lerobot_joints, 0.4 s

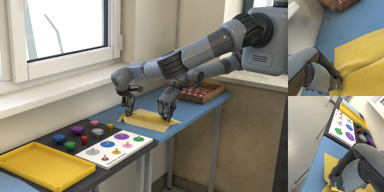R joints 46 7 -76 89 44 -51 2, 388 242 36, 1 1 -100, 9 100 1, 0, tips 15 38 124, 23 46 123, 6 48 125, -14 43 56. L joints 34 59 -48 84 94 -46 -48, 589 279 17, 2 1 -100, -50 87 0, 0, tips 16 -39 125, 24 -49 125, 6 -48 125, -13 -40 67. Torso joints 658. Base. Camera -542 1459 618, 63 -72 -30, -74 -67 3
{"right_j1.pos": 46.5, "right_j2.pos": 6.9, "right_j3.pos": -76.0, "right_j4.pos": 88.5, "right_j5.pos": 44.0, "right_j6.pos": -51.5, "right_j7.pos": 2.2, "right_grip.pos": 0, "right_thumb_x.pos": 14.6, "right_thumb_y.pos": 38.5, "right_thumb_z.pos": 123.6, "right_index_x.pos": 23.4, "right_index_y.pos": 46.2, "right_index_z.pos": 123.5, "right_middle_x.pos": 5.6, "right_middle_y.pos": 48.5, "right_middle_z.pos": 124.7, "right_ring_x.pos": -13.5, "right_ring_y.pos": 42.7, "right_ring_z.pos": 56.4, "left_j1.pos": 33.7, "left_j2.pos": 59.1, "left_j3.pos": -48.3, "left_j4.pos": 83.8, "left_j5.pos": 94.5, "left_j6.pos": -46.3, "left_j7.pos": -48.1, "left_grip.pos": 0, "left_thumb_x.pos": 15.8, "left_thumb_y.pos": -39.3, "left_thumb_z.pos": 125.0, "left_index_x.pos": 23.7, "left_index_y.pos": -49.4, "left_index_z.pos": 124.6, "left_middle_x.pos": 5.6, "left_middle_y.pos": -47.7, "left_middle_z.pos": 125.1, "left_ring_x.pos": -13.1, "left_ring_y.pos": -40.3, "left_ring_z.pos": 66.8, "t1.pos": 657.8, "forward.pos": 0.0, "left.pos": 0.0, "turn_left.pos": 0.0}

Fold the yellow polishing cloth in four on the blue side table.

{"right_j1.pos": 46.5, "right_j2.pos": 7.0, "right_j3.pos": -76.0, "right_j4.pos": 88.9, "right_j5.pos": 44.0, "right_j6.pos": -51.7, "right_j7.pos": 2.4, "right_grip.pos": 0, "right_thumb_x.pos": 22.9, "right_thumb_y.pos": 79.1, "right_thumb_z.pos": 101.4, "right_index_x.pos": 22.0, "right_index_y.pos": 27.4, "right_index_z.pos": 113.6, "right_middle_x.pos": 5.6, "right_middle_y.pos": 28.9, "right_middle_z.pos": 112.0, "right_ring_x.pos": -13.4, "right_ring_y.pos": 42.5, "right_ring_z.pos": 56.6, "left_j1.pos": 33.3, "left_j2.pos": 59.2, "left_j3.pos": -48.2, "left_j4.pos": 84.1, "left_j5.pos": 94.7, "left_j6.pos": -46.2, "left_j7.pos": -48.3, "left_grip.pos": 0, "left_thumb_x.pos": 22.8, "left_thumb_y.pos": -82.8, "left_thumb_z.pos": 99.6, "left_index_x.pos": 21.7, "left_index_y.pos": -27.2, "left_index_z.pos": 113.5, "left_middle_x.pos": 5.6, "left_middle_y.pos": -28.8, "left_middle_z.pos": 111.5, "left_ring_x.pos": -13.2, "left_ring_y.pos": -40.3, "left_ring_z.pos": 61.6, "t1.pos": 657.6, "forward.pos": 0.0, "left.pos": 0.0, "turn_left.pos": 0.0}
